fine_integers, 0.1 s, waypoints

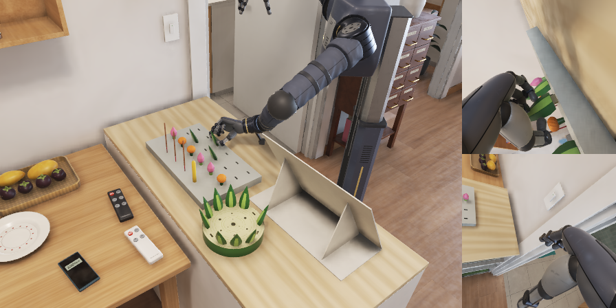R 402 -181 455, 0 0 -100, 100 0 0, 96, tips 15 -12 123, 21 106 124, 4 106 125, -13 107 122, -28 104 102. L 548 211 64, 75 59 -32, -62 78 -2, 17, tips 17 -24 106, 17 -69 107, 6 -44 68, -10 -41 60, -22 -40 54. Base. Camera 411 1485 959, 4 -80 -60, -100 -6 2
40217,-18093,45520,-22215,-22211,1,9600,1495,-1197,12308,2112,10566,12424,395,10619,12530,-1255,10669,12162,-2815,10436,10223,54813,21098,6366,-6420,18056,4409,1713,1670,-2410,10621,1706,-6861,10740,616,-4385,6808,-978,-4120,5999,-2176,-4035,5423,0,0,0

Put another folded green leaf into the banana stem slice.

40183,-18051,45545,-22216,-22212,1,9600,1493,-1192,12310,2112,10562,12425,393,10616,12531,-1256,10666,12164,-2816,10434,10224,54892,21113,6396,-6566,18121,4466,2095,1670,-2097,10656,1700,-7201,10747,613,-4384,6818,-996,-4061,5944,-2116,-4031,5339,0,1,5
